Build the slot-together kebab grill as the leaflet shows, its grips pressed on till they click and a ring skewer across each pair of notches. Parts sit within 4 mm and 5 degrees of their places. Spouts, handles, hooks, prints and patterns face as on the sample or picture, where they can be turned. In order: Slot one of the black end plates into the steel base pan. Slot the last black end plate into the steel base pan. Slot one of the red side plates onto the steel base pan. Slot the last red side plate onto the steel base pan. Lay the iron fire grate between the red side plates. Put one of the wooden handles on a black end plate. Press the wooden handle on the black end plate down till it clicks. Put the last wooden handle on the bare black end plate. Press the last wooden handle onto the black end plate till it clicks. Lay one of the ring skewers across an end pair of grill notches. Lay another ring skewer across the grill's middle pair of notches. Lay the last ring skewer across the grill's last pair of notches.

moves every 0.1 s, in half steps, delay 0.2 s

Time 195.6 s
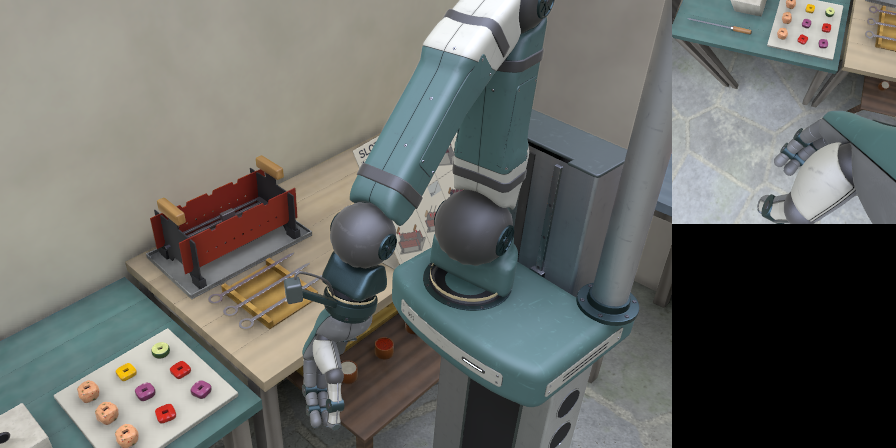C536 R491673395499567426468570564035t515522624i521572625m504572625e554569469

B500500423
B500500420
R498500501 B500500418
B500500416
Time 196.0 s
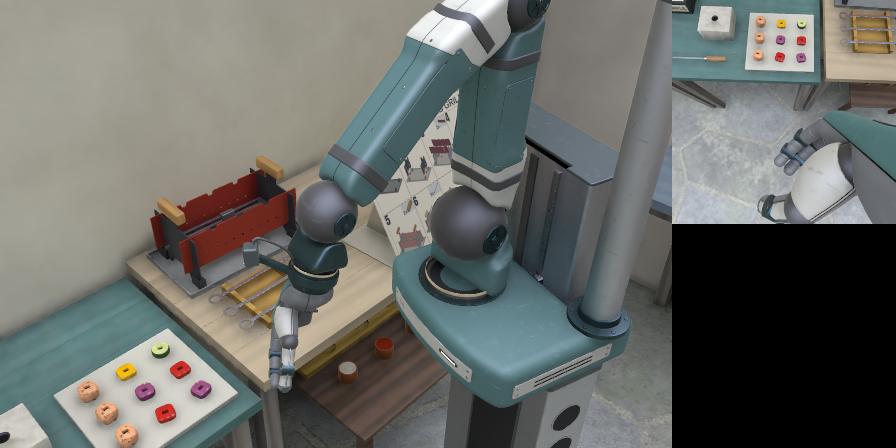C536 R476673411483567428482570569035t515522624i521572625m504572625e554569471

B500500416
B500500417
B500500420
B500500423
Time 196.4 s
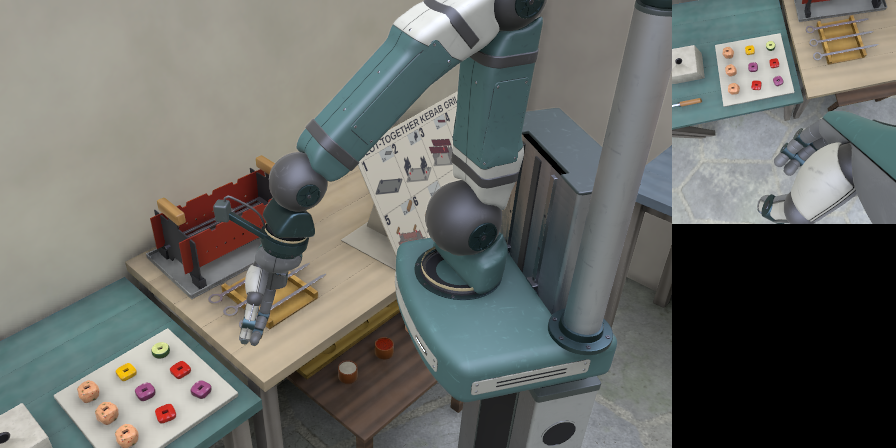C536 R464673434466567434499570571035t515522624i521572625m504572625e554569472

B500500429
B500500435
B500500442
R500500500 B500500449
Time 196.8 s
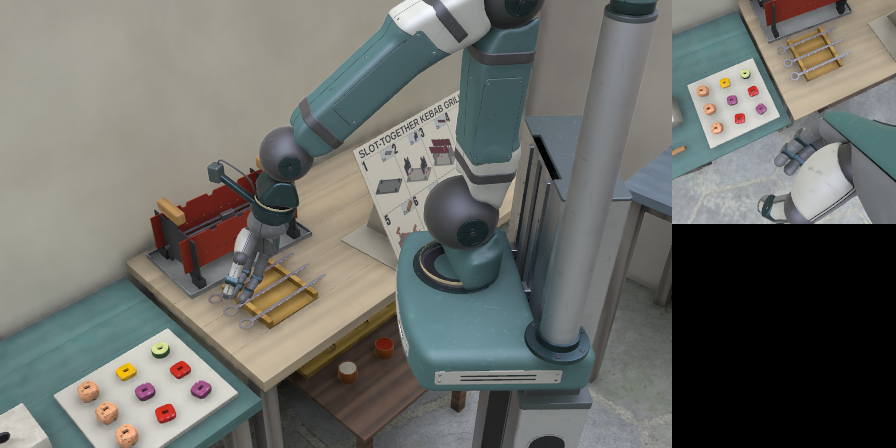C536 R458673456453567443515570570035t515522624i521572625m504572625e554569474

B500500457
B500500467
R501500498 B500500477
B500500487
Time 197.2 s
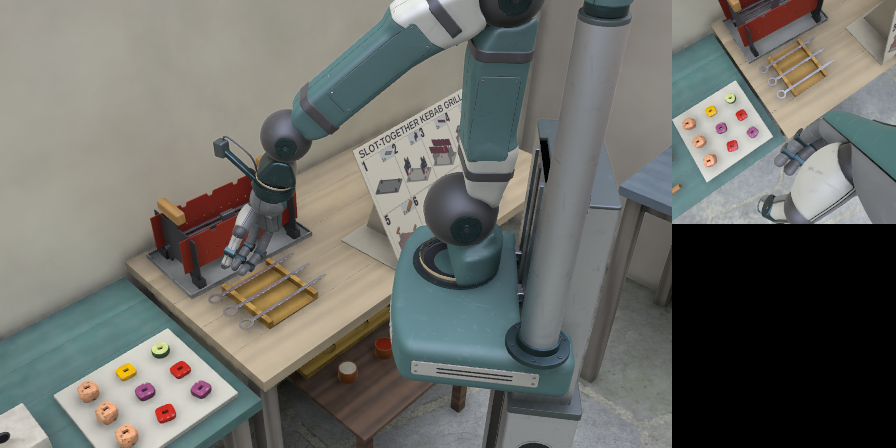C536 R457673472445567451525570567035t515522624i521572625m504572625e555569475

hold
R500500500
hold
hold
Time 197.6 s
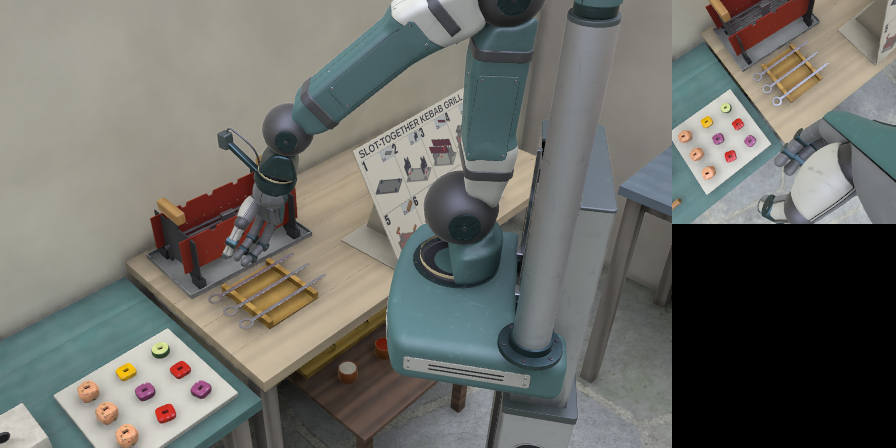C536 R457673474443567452527570566035t515522624i521572625m504572625e555569475

E494498
E473490
E443478
E417468
E410465
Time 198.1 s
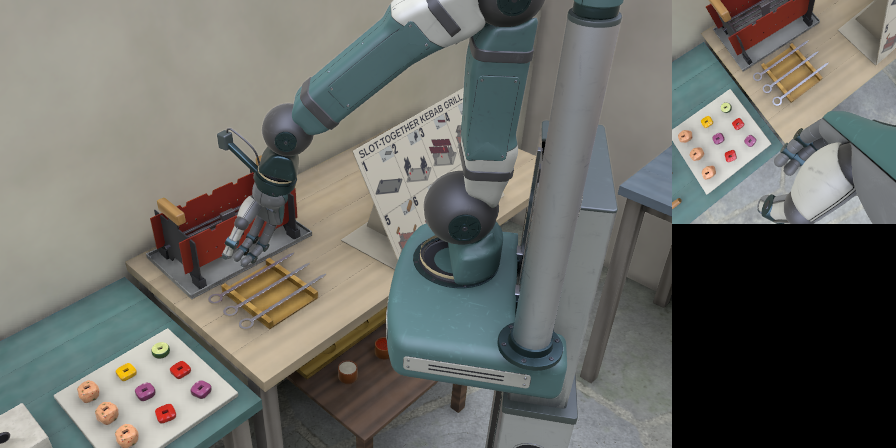C536 R457673474444567452527570566035t515522624i521572625m504572625e555569475

E426471
hold
hold
hold
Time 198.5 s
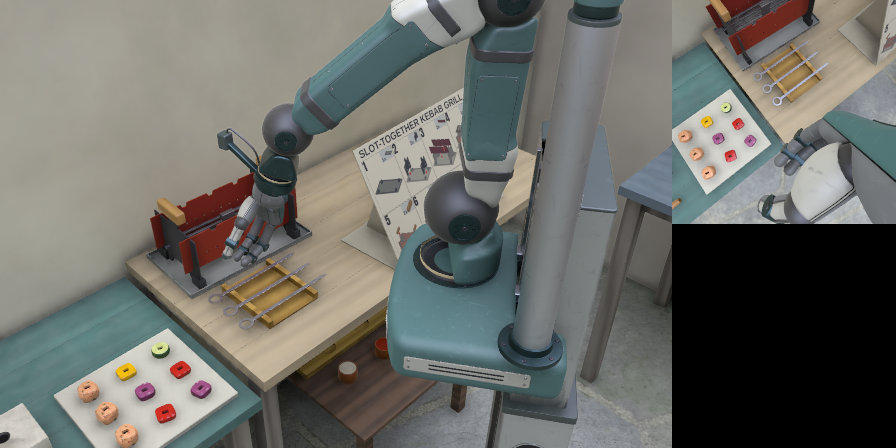C536 R457673474444567452527570566035t515522624i521572625m504572625e555569475

hold
hold
hold
hold
Rt500499500i500501500
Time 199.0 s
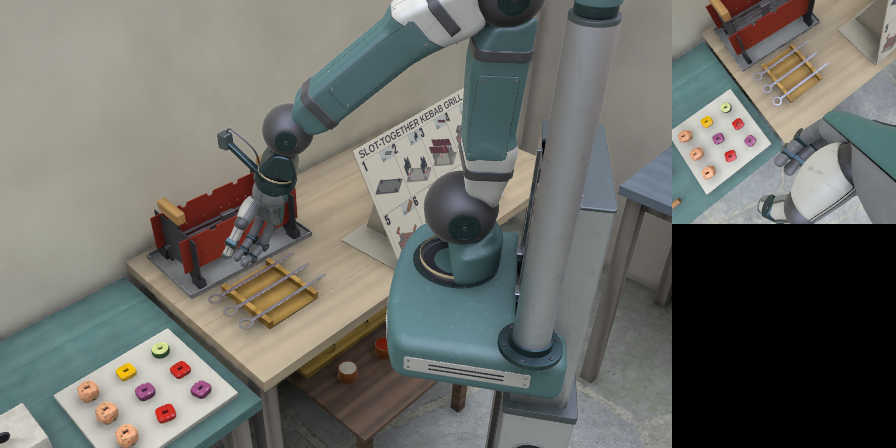C536 R457673474444567452527570566035t515522624i521572625m504572625e555569475

Rt500492502i499509502m500491495
Rt500481502i497520502m500481481
Rt500473500i495529499m501473462
Rt501474497i496523496m502480456
Rt501482497i497514496m501491470
Ri499506498m501499487
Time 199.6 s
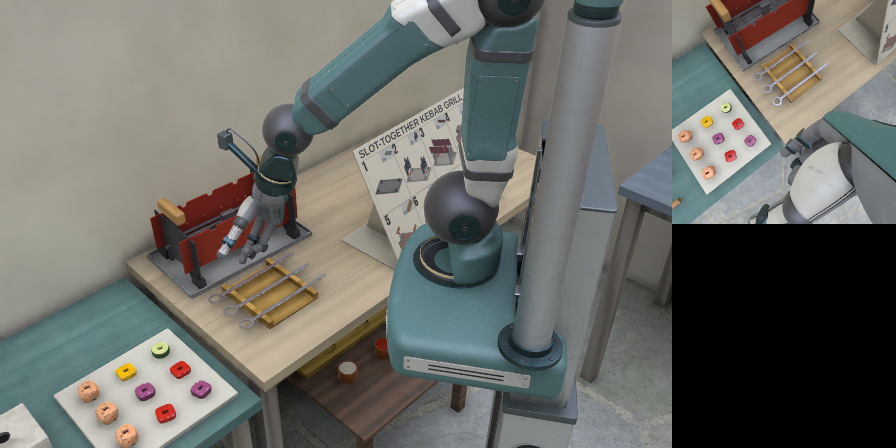C536 R457673474444567452527570566060t515497625i516600626m505545590e555569475

Rt500496499m500500495
hold
hold
R500510512502496500500t500510501i500489501
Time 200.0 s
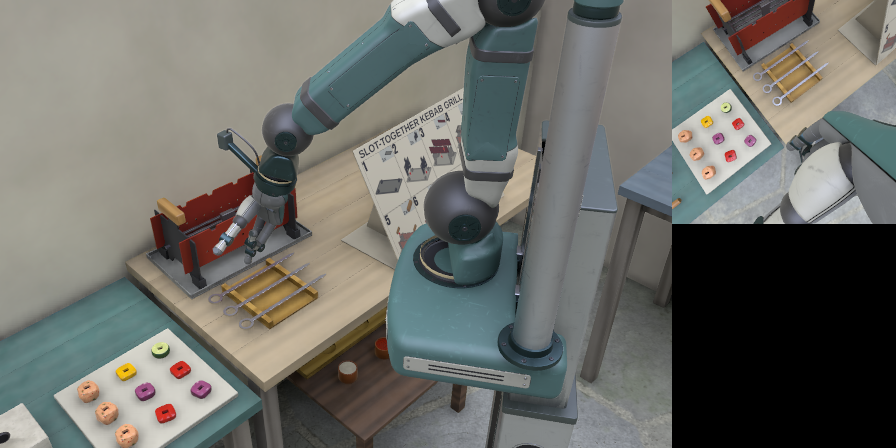C536 R457673474444567452527570566071t515488623i515605624m506544575e555569475

R497522526506490501500t500511501
R494536540510482500500t500514501i500487501
R492548553515476499500t500510496i500487490
R491560570516470499500t500511490i500487486
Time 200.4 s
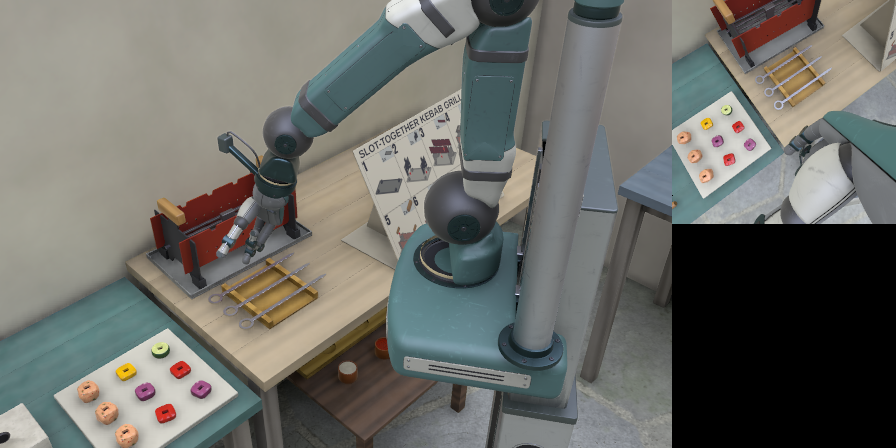C536 R456679479448570450520567572052t515501624i516592625m506543574e550569475

R490570582521466498500t500513483i500489483
R489578591521462498500i501491490
R488582595523462496500t501511491i501490496
R490582596521460496500t501511496i501490499
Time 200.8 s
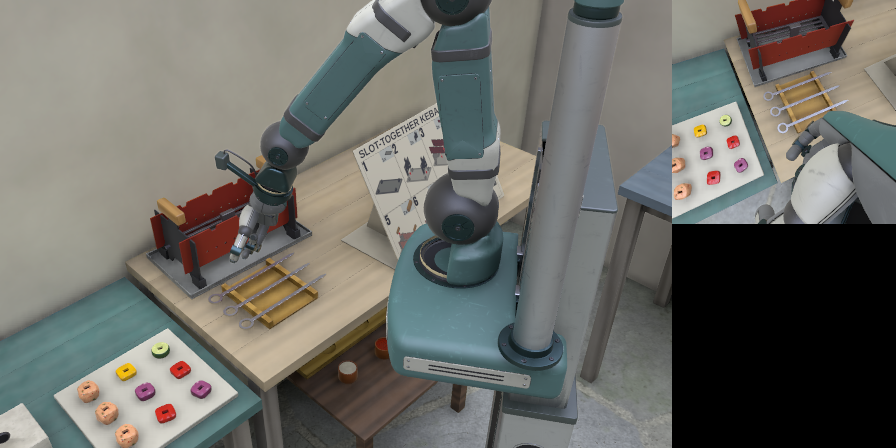C536 R455692493461576449504557582031t516514610i516577609m506543574e533570479

R490582596521460496500t501510499i501492500
R490582596522460494500t501510499i501495500
R490582596522460494500t500503500i500499500
R490582596520460494500t500499499i501495498m500500499
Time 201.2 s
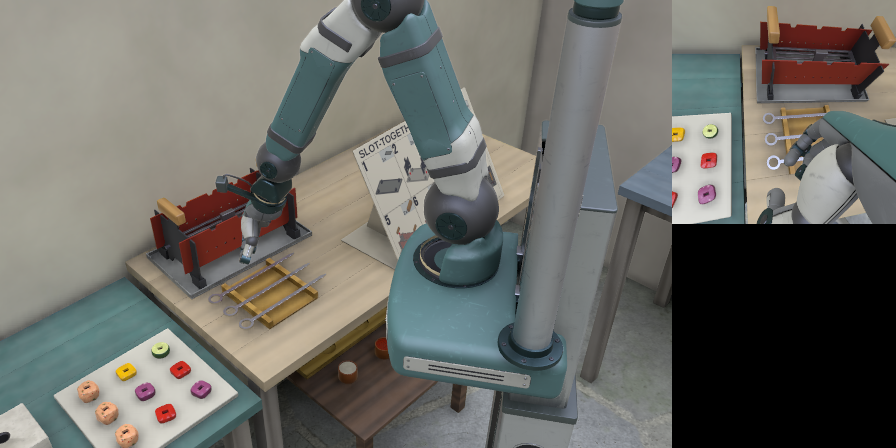C536 R452710511479585452481545587015t517526607i517567608m506543574e513577492

R490582596520460494500t500498500i500497500m500500501
R490582594520460492500t500501500m500500501
R491582592520460492500t501503500m500500501
R489580588518462491500t500503499i500496499m500500499
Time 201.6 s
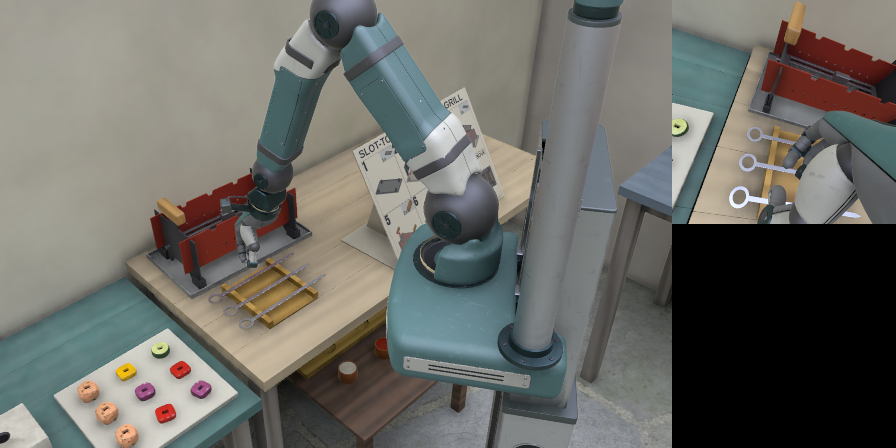C536 R451727530497592460458535584013t517526606i518564608m506543574e500590507

R490574582516464493500t501508497i502491496m500500497
R493564570515470495500t500501500i500501500m500501500
R495552558511476496500t500500501
R496536542509482496500i499505502m500500502
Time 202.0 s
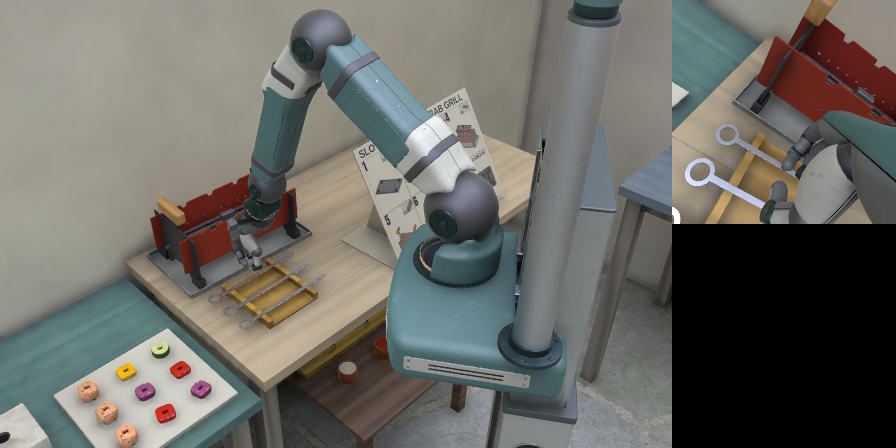C536 R449743547511595472440529574004t518532605i519559606m506543572e492605519

R499524528507486497500m500500501
R499512514
hold
hold
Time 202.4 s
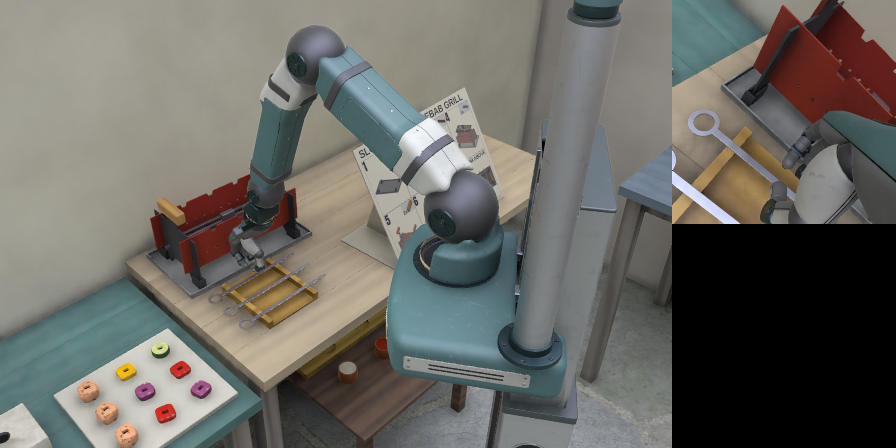C536 R448749553516596477433528569009t517530606i518564608m506544574e491611523

hold
R500514500
R498530500
R498538500
R500534498
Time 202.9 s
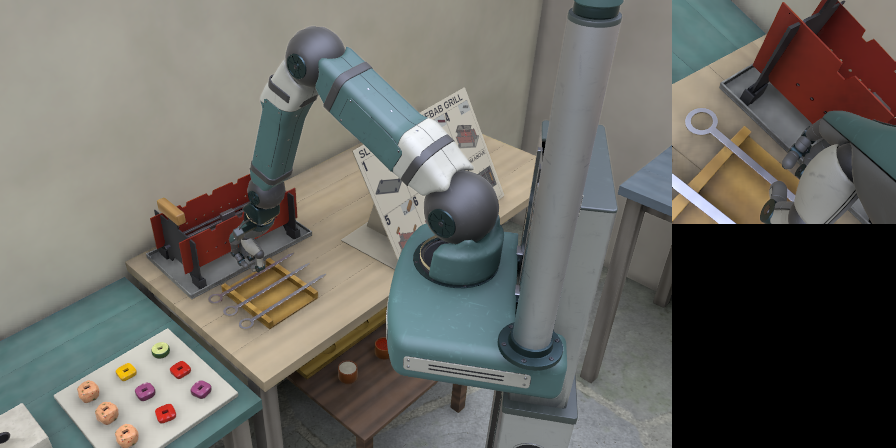C536 R448751553516596477433527569009t517530606i518564608m506544574e490613524

R500518500
R500506500
hold
Rt500505500i500495500
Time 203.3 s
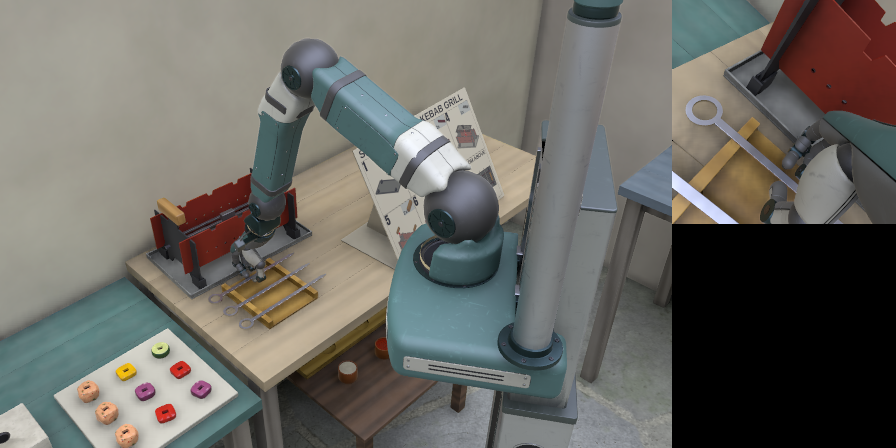C536 R448756553516596477433527569009t517530606i518564608m506544574e488617525

hold
Ri500495500
Ri501495500
Rt500501500i501495500
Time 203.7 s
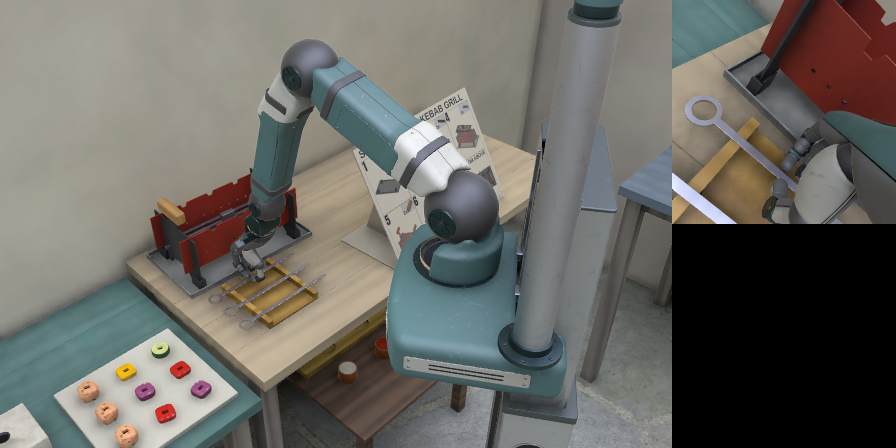C536 R448756553516596477433527569002t517534607i518559608m506544574e488617525

Rt500501500i501495500
Rt500502500i500495500
Rt500500499i500499499m500500499
Rt500501498i500498498m500500497
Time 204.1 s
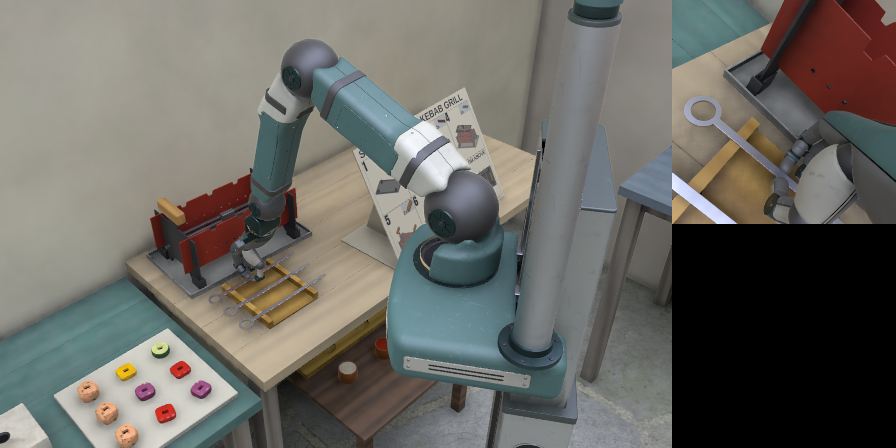C536 R448756553516596477433527569000t517535607i519555609m506544574e488617525

Rt501501498
Rt501504499i501497499m500500497
Rm500500497
Rm500500497
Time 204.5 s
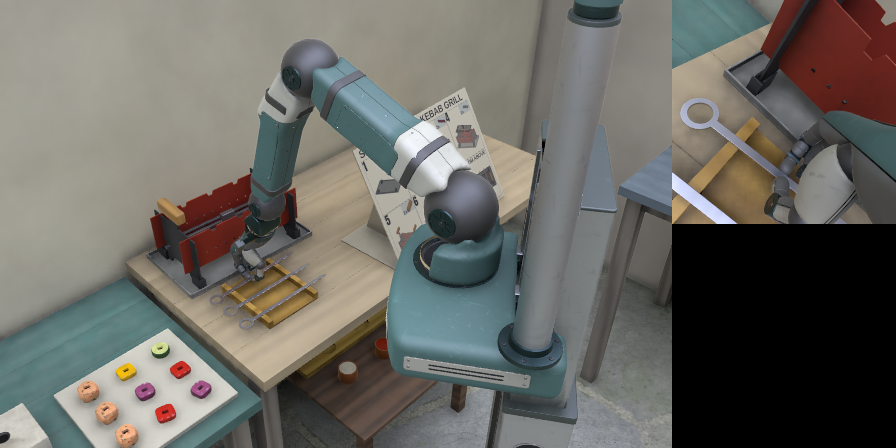C536 R448756553516596477433527569000t518535606i519554608m506544571e488617525

R500498500m500500497
R500484500m500500497
R500464500t500502499
R498440502500498500500
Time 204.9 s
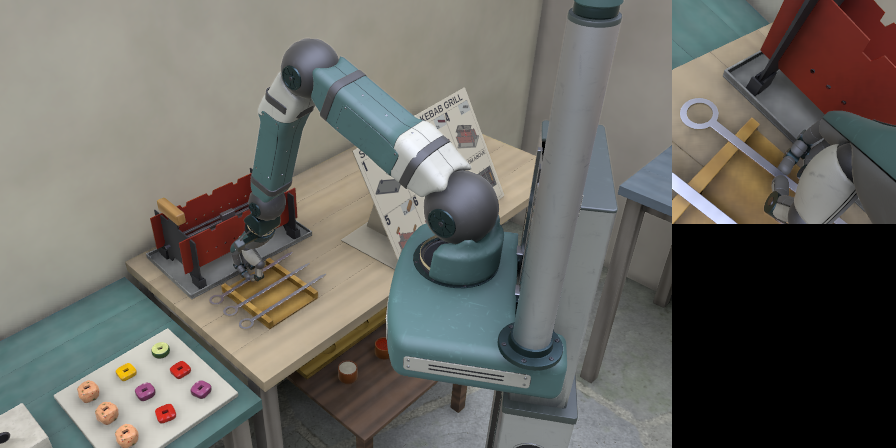C536 R448755553516596477433527569000t518536606i520554608m506544568e489616525

R495418503500496498500
R490398510501490494500t500503499i500497499
R482386521502482490500
R469388537503466484500
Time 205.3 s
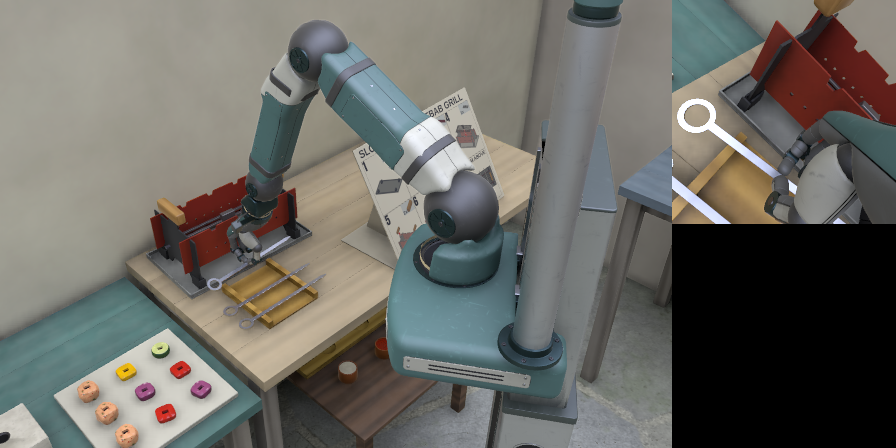C536 R447739554518596479431528567000t518536606i520553608m506544567e494604520

R460400551502452478500
R458430561503442474500
R464460569501436474500
R474490570501434476500
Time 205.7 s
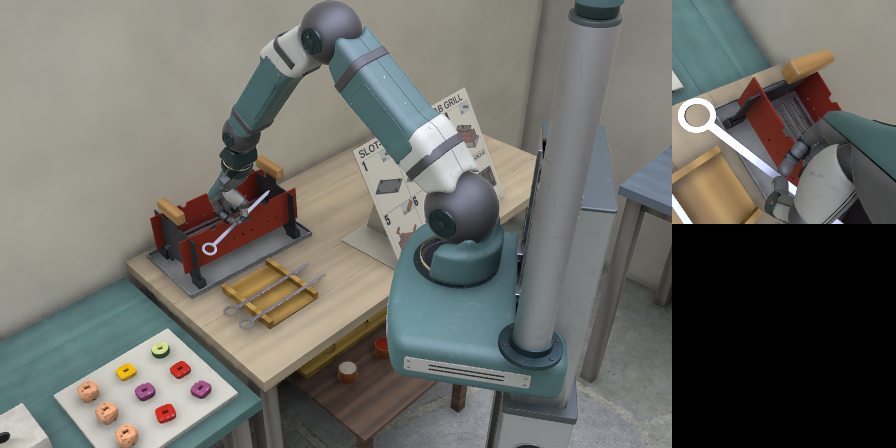C536 R440718566539592492416539538000t518536607i519553608m506544566e497600518

R486508571498432477500
R499518569496432479500
R509520569496432481500
R519520569493432482500
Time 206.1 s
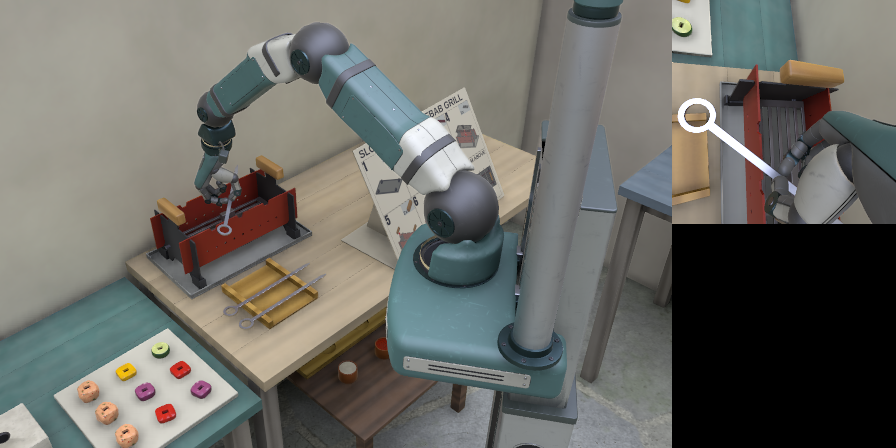C536 R438719582553584513416554495000t518536607i519553608m506544566e491614526

R528520568491434484500
R531518559492442488500
R531514549493454493500
R526508534493466495500
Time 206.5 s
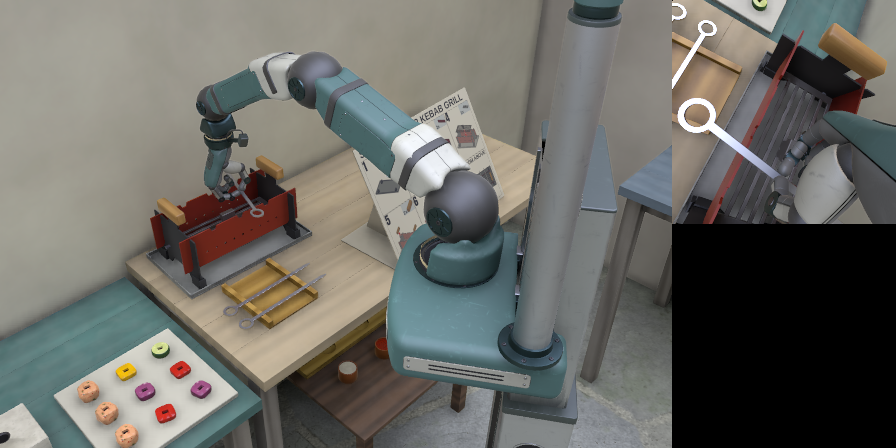C536 R443722595552580530430560461000t518536607i519553608m506544566e491628534

R520506522494478497500
R510502512498488500500
R504500503500496500500
Rt500504497i500499500
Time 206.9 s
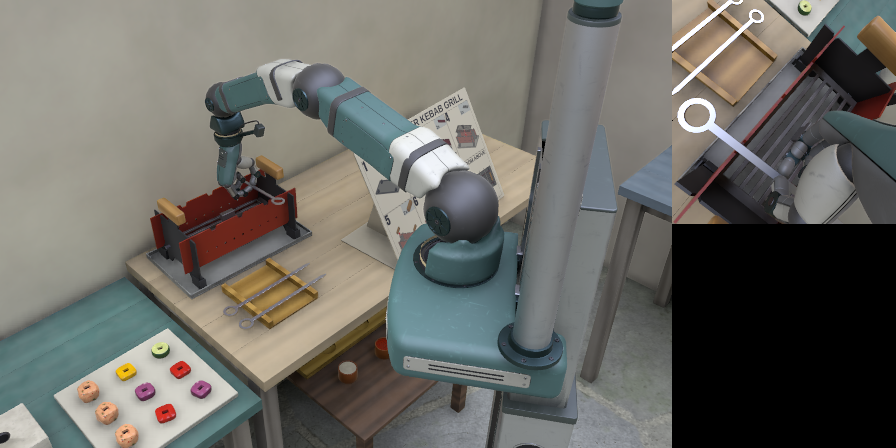C536 R447724600548580537441560447000t518536607i519553608m506544566e492633537

hold
R500502500
R498506500502502500500
R498512502504506503500
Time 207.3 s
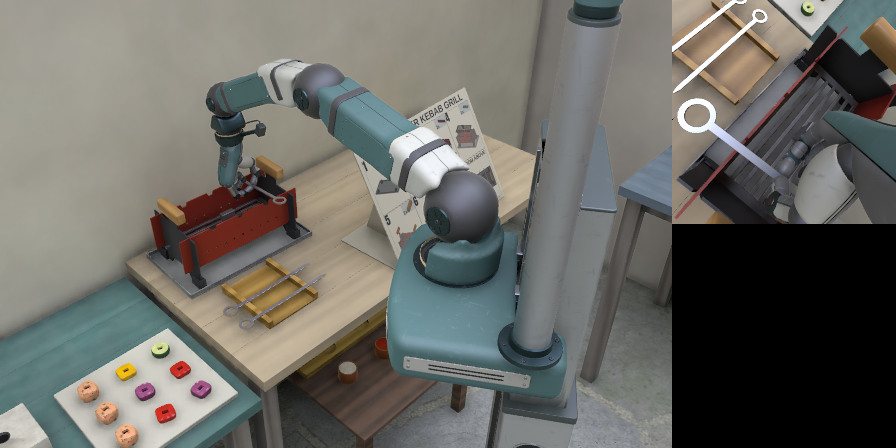C536 R447724600548580537441560447000t518536607i519553608m506544566e492633537

R496514501504506503500
R498514502504506503500
R498516500
R500516500
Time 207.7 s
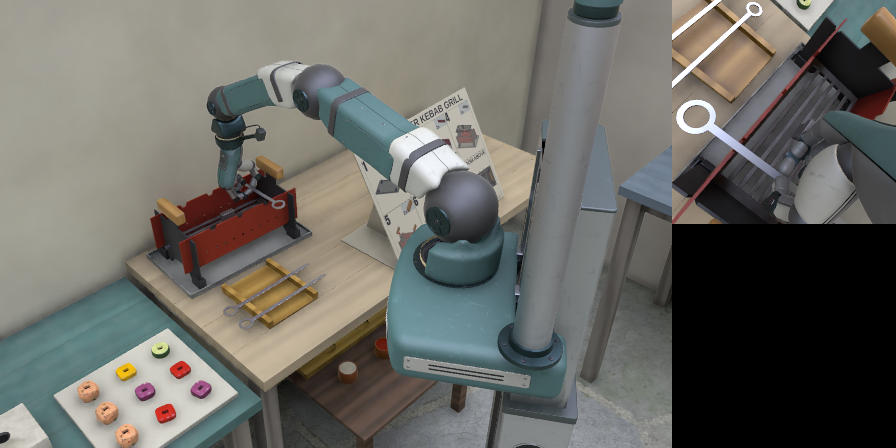C536 R446727600548580537437560451000t517536606i519554608m506544566e492633537

R500514500
R500510500
R500510500
R500510500
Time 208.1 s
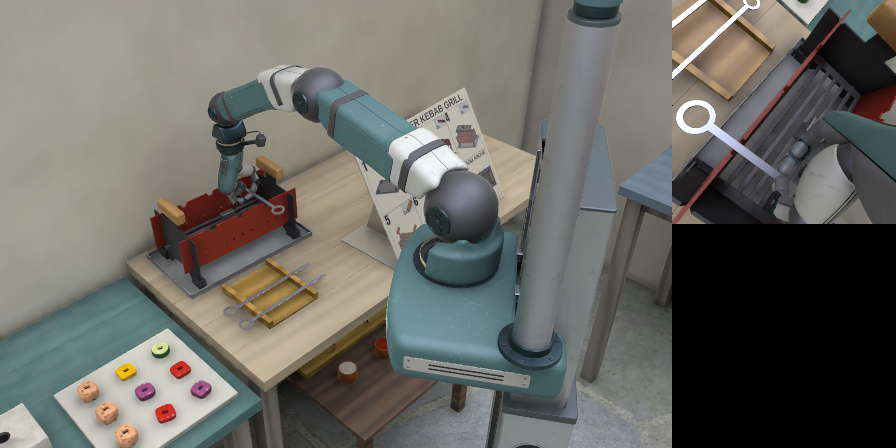C536 R446729600548580537437560451000t517536606i519554608m506544566e491635537

hold
R500502500
hold
hold
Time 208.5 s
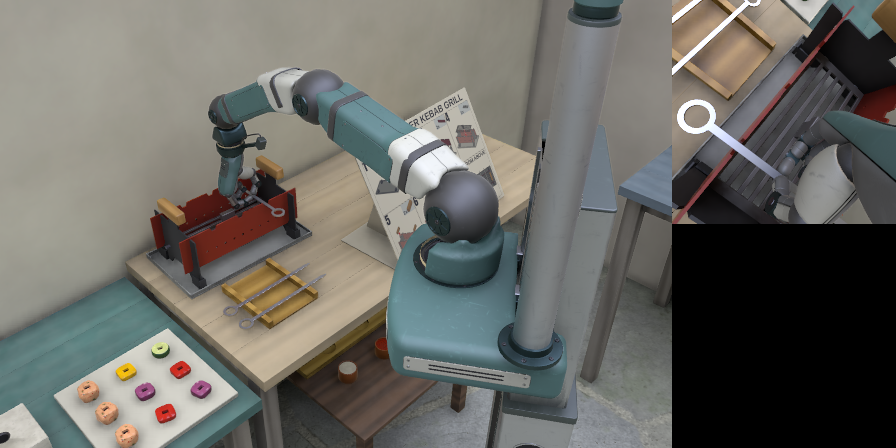C536 R446731600548580537437560451000t517536606i519553608m506544566e491636538

Rt500502499
Rt500501500i500499500
Rt500498500i500502500
Rt500495501i499505500
Rt500491500i499512499m500500502
Rt500492501i499510500m500499503
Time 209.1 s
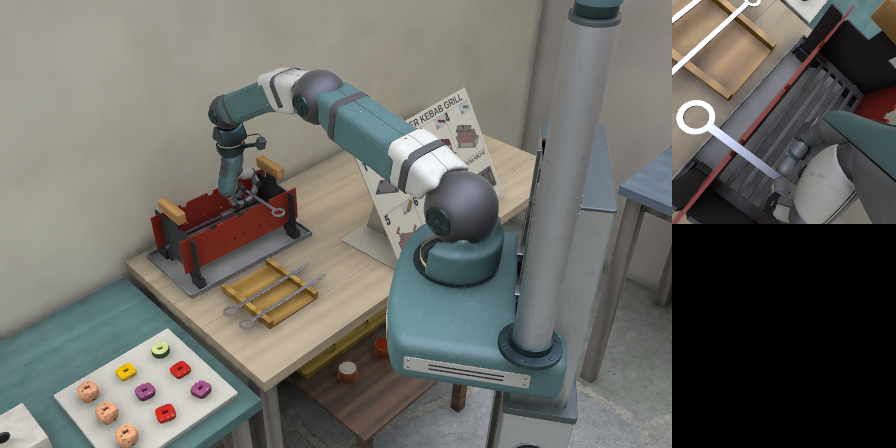C536 R446731600548580537437560451002t517533607i519556608m506544567e491636538

Rt500497499m500498504
Rt500501499m500500505
Rm500501505
Rt500501500
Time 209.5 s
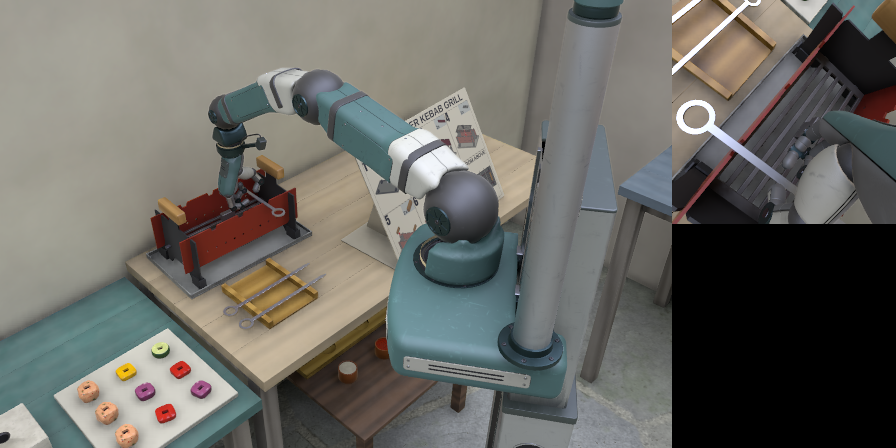C536 R446731600548580537437560451010t517528606i518564608m506542571e491636538

Ri499500500
hold
R498496500
R498492498
R496482497
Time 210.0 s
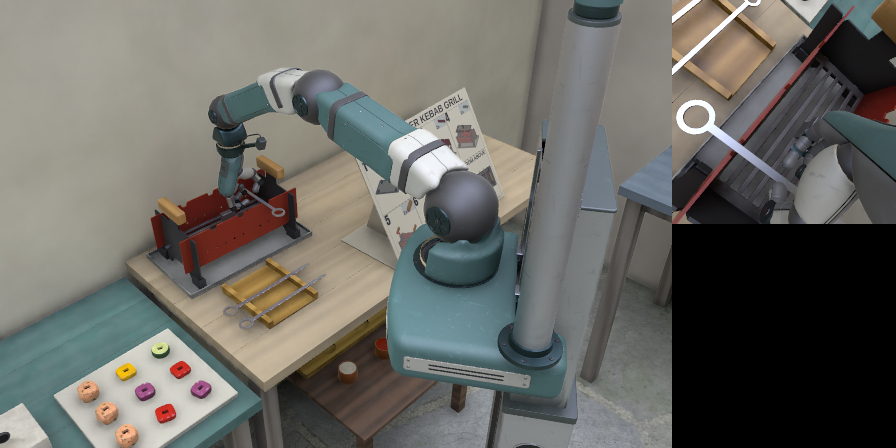C536 R446731600548580537437560451010t517529606i517565608m506544574e491636538

R495466495
R495466495
R498480498
hold
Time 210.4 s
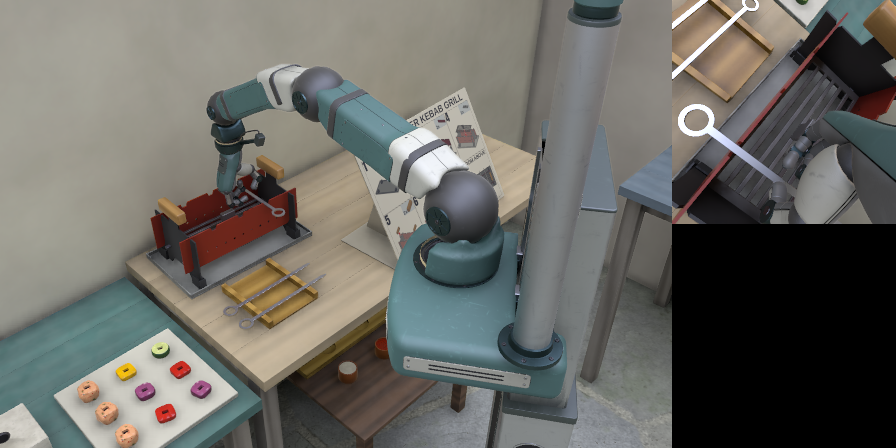C536 R445725600548580537437560451010t517529606i517565608m506544574e491632536

hold
hold
R503484496502504500500
R508468489502508502500
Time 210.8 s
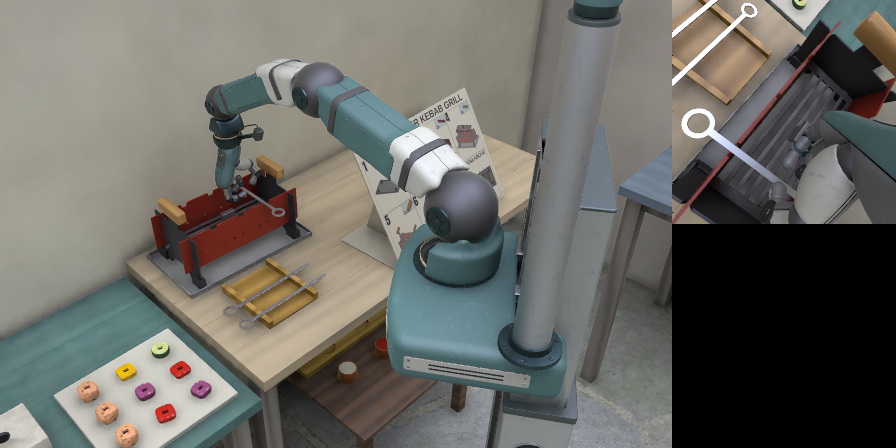C536 R445725600548580537437560451010t517529606i517565608m506544574e492632536

R525462474504522503500
R541468457505538505500
R550482438506554509500
R551498426506564511500
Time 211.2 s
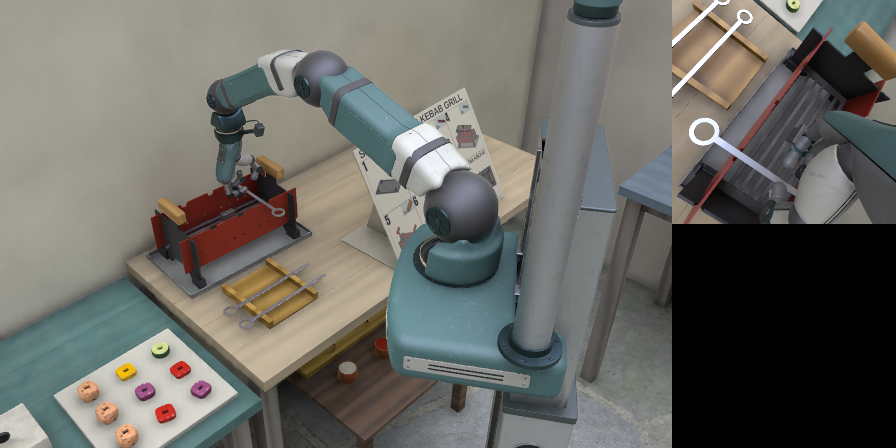C536 R449719596550580533431560460010t517529606i517565608m506544574e495618533

R546510417506568513500
R539518414503570515500
R529526412503570517500
R517532410501570518500i500499500
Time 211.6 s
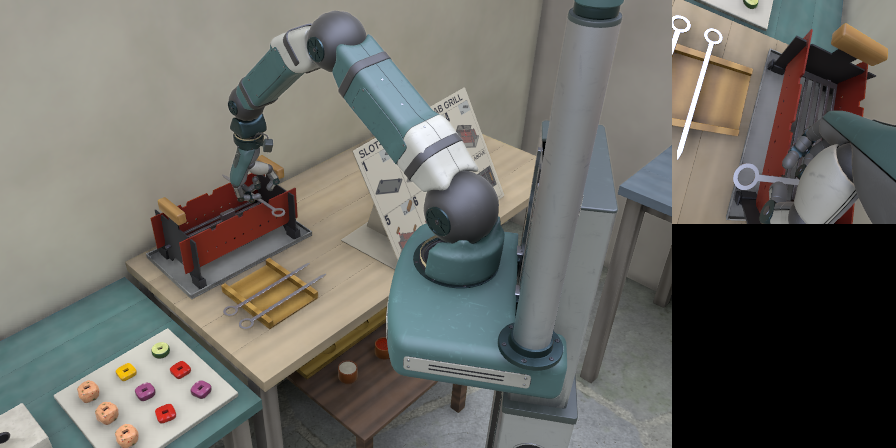C536 R459719580553584513416554498010t517529606i517565608m506544574e502601525

R506540405498568520500
R498550406496568522500
R488562412496562522500
R484574424494552519500
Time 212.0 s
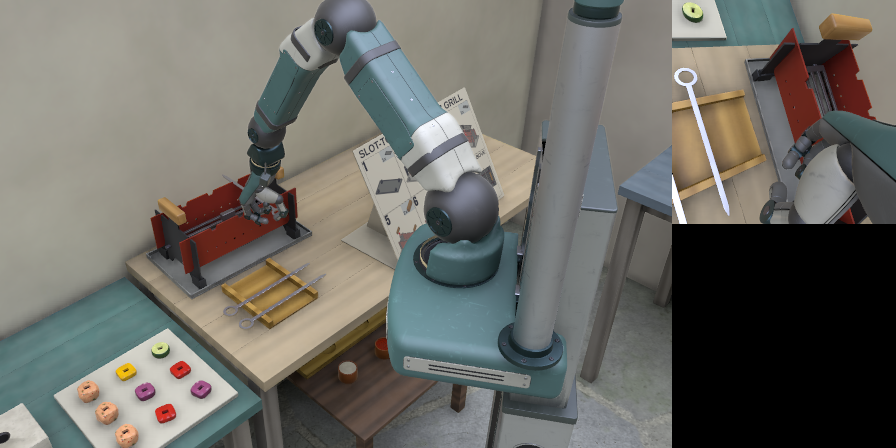C536 R462726560541590489419542541010t517529606i518564608m506544574e502596519

R485578442495538515500
R487574463496524509500
R492558480499512506500
R496540491
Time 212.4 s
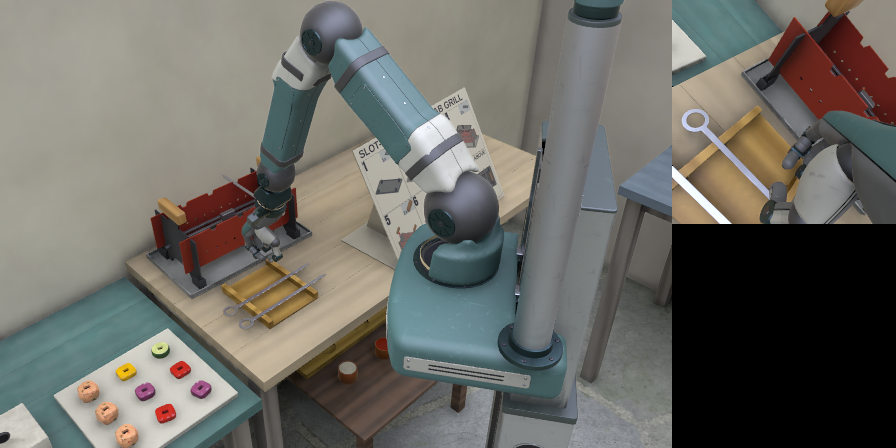C536 R459742545524594474433535565010t517529606i518564608m506544574e495603520

R498520498
R500508500500500500500
R500500500
hold
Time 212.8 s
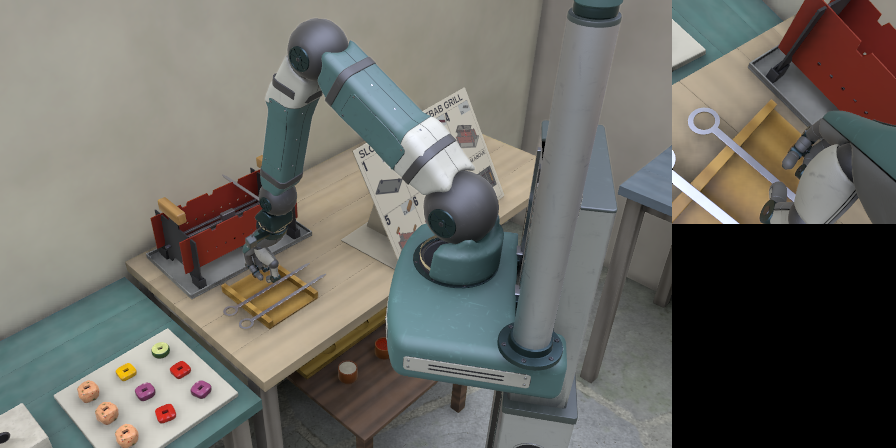C536 R458749543521594473434534567010t517529606i518564608m506544574e492607521

hold
hold
R500516500
R500530500
R500536500498502500500
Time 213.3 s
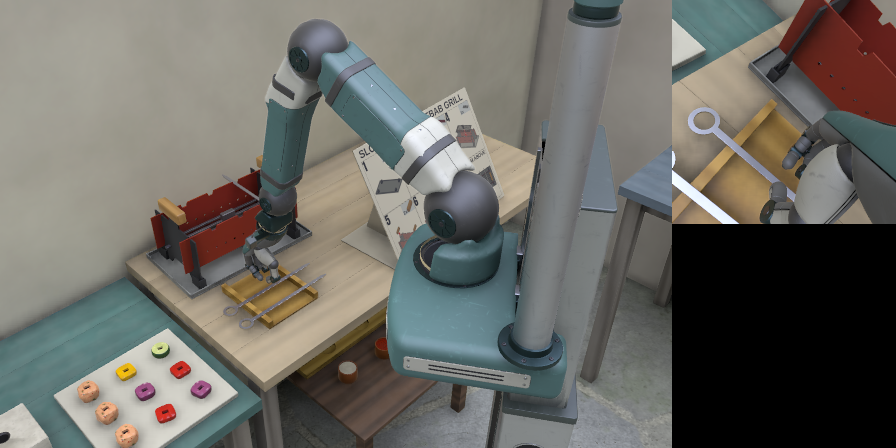C536 R458751543521594473434534567010t517529606i518564608m506544574e491608521

R500530500
R502520498500500500500
hold
hold
